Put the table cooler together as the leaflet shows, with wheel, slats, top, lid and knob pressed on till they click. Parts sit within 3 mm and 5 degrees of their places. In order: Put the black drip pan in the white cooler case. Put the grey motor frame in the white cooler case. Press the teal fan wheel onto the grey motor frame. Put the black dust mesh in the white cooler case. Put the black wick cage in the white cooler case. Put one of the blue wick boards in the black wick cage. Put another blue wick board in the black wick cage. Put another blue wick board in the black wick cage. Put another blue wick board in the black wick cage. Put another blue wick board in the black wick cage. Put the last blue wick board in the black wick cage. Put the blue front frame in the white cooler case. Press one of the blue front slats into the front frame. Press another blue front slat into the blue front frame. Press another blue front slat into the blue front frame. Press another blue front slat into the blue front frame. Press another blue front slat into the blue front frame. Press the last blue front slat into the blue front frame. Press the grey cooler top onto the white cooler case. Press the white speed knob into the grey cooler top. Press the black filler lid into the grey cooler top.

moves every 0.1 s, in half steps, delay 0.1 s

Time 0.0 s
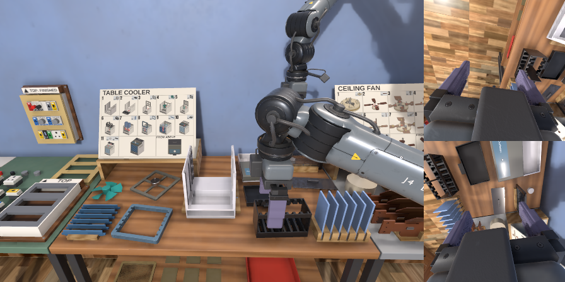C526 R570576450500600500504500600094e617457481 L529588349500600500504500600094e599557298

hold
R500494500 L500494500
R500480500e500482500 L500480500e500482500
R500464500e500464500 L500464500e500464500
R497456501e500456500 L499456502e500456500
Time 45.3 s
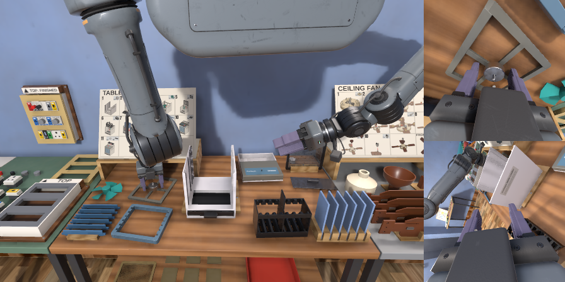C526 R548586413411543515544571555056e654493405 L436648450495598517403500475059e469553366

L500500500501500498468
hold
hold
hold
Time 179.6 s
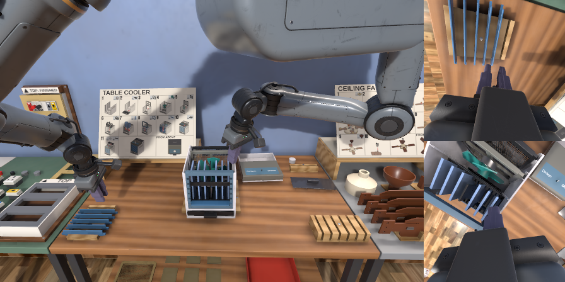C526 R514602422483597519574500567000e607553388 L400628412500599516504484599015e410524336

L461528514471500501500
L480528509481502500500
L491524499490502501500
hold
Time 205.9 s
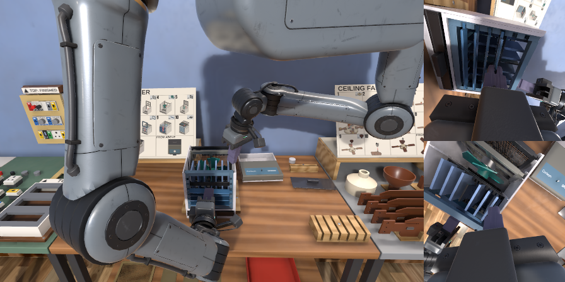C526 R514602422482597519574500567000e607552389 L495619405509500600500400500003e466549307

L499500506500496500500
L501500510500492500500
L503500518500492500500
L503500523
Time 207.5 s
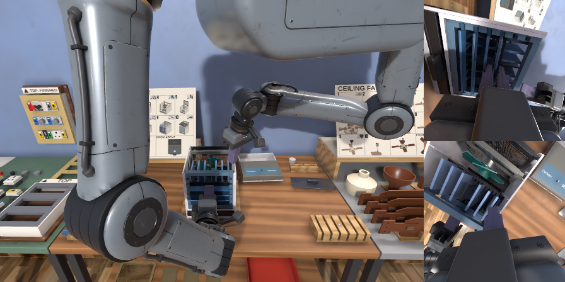C526 R514602422482597519574500567000e607552389 L495619407503500600500400500011e470550307

hold
L501500491500500500504
L498500473
L484498453493500500500
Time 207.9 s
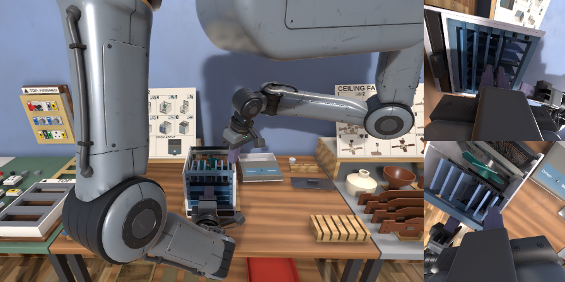C526 R514602422482597519574500567000e607552389 L495619404503500600500400500014e470549306

L462496439478500501500e430468446
L444496438468500502500e403456443
L436496451464500501500
L431494467464500501500
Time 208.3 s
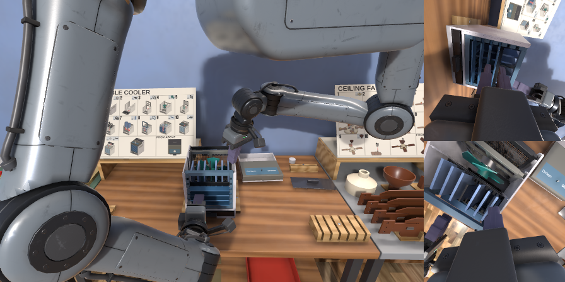C526 R514602422482597519574500567000e607552389 L484618392503521598501402521015e452540294

L424492475464500501500
L416494479464502501500
L410494487464502501500
L404494493464500501500
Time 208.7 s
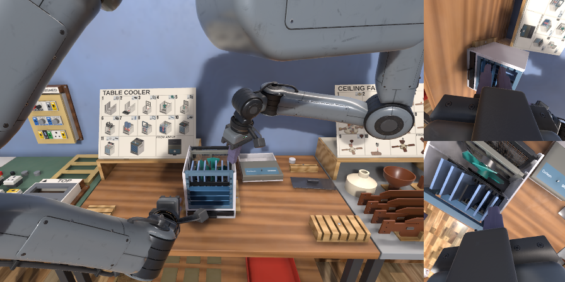C526 R514602422482597519574500567000e607552389 L466617388503547588502412547015e431526290

L402496496462500500500e409432522
L400498499462500500500e412430533
L399500504463500503500
L401504508463500503500
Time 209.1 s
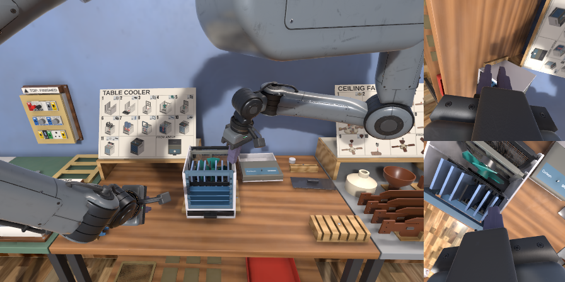C526 R514602422482597519574500568000e607552389 L444616388503570571503429570015e413512296

L401508512464500501500
L402512515462500500500
L402516518462500500500
L406520520461500502500
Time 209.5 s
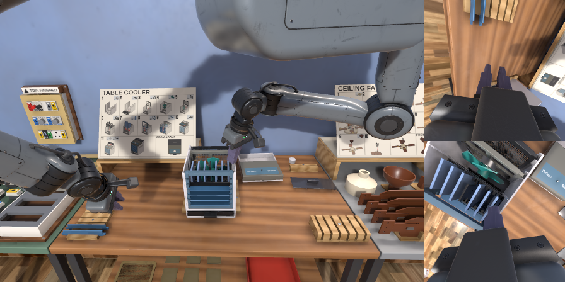C526 R514602422482597519574500568000e607552389 L425618391502585552504448585015e405505302

L409524519461502502500
L417528517462502500500
L424532512462500500500
L437538511462500500500
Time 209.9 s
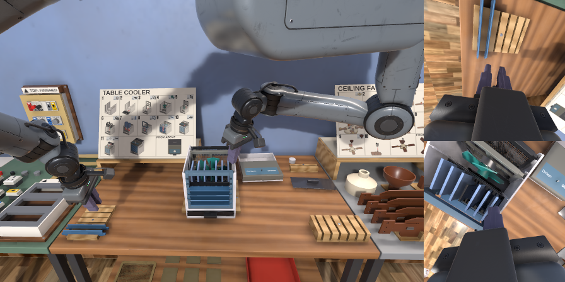C526 R514602422482597519574500567000e607552389 L402624395501597523504477597015e404513317

L449544506462500500500
L466542502469502500500
L480536502480502502500
L492526498490502501500
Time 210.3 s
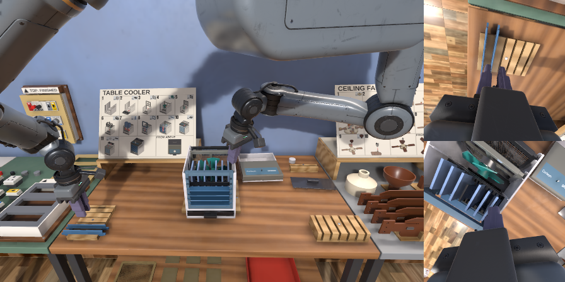C526 R514602422483597519574500567000e607552389 L393633396500600502504498600015e408521335

hold
L501504498
hold
hold
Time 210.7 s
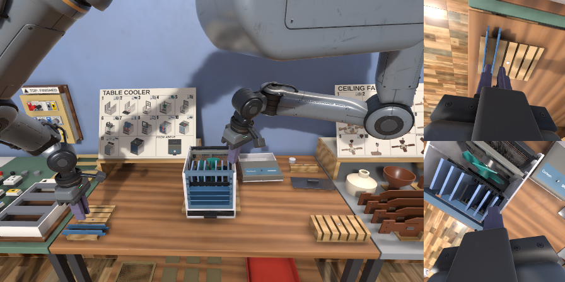C526 R514602422482597519574500567000e607552389 L393634396500600501505499600015e409522336

hold
L498538499499498502500
L498570499
L504562498
L499536497
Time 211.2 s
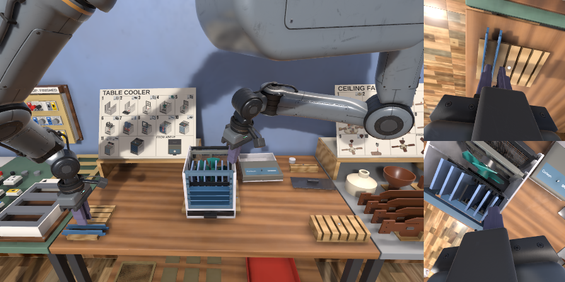C526 R514602422482597519574500567000e607552389 L393644396500600500504500600015e413527342

hold
L500504500
hold
L501502498500500500485
hold
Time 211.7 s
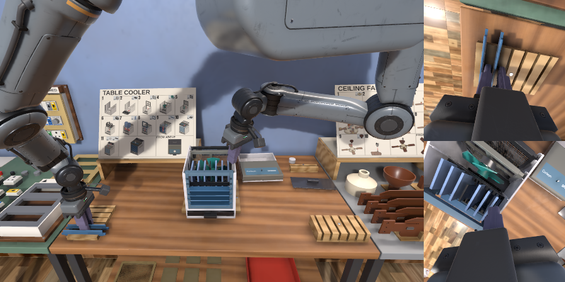C526 R514602422482597519574500567000e607552389 L393647396500600500504500600015e415528343

hold
L501500498
L501496498
L501482498
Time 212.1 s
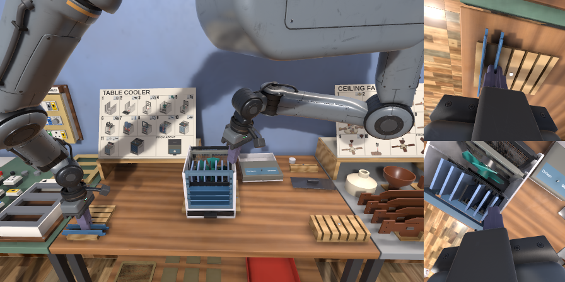C526 R514602422482597519574500567000e607552389 L393647396500600500504500600003e414528342

L504468500504500500500e477478469
L523452497519500500500
L546444493532500498500
L568450488537500497500
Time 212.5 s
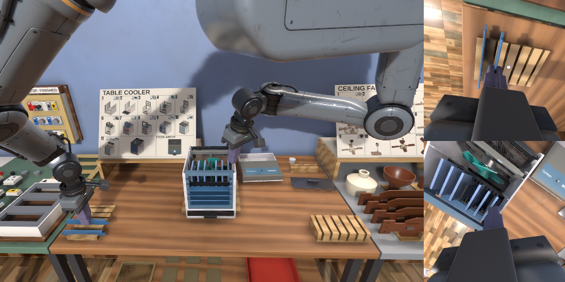C526 R514602422482597519574500567000e606553389 L397638396499600509504491599003e408522328

L584458488537500497500
L594464485537500497500
L597468484540500496500
L599472483540500496500
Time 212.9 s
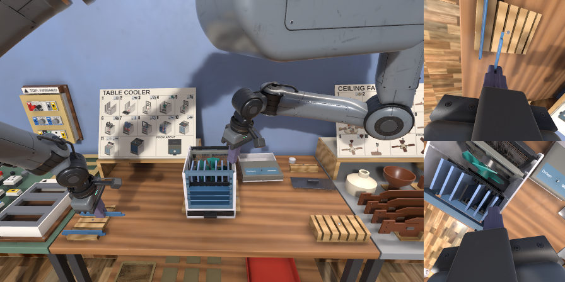C526 R514602422482597519574500567000e607553389 L415629393501593536504464593003e407513309

L600474486539500498500
L601476489539500498500
L601478492539500498500e537524462
L601480496538500500500e549536466
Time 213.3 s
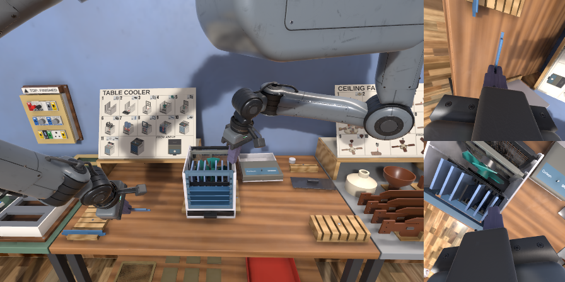C526 R514602422482597519574500567000e607553389 L437623391503579561503439579003e413514299

L600482501539498501500e562548468
L602486502538498500500
L605488505538500500500
L601490511539500498500
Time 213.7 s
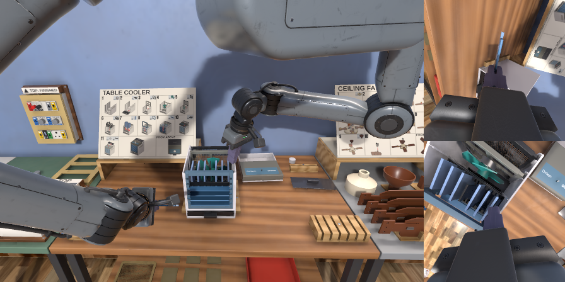C526 R514602422482597519574500567000e607552389 L459619391503559581502419559003e428526293

L600490512537500497500
L596490512536500499500
L589490512536500499500
L575490515536500499500
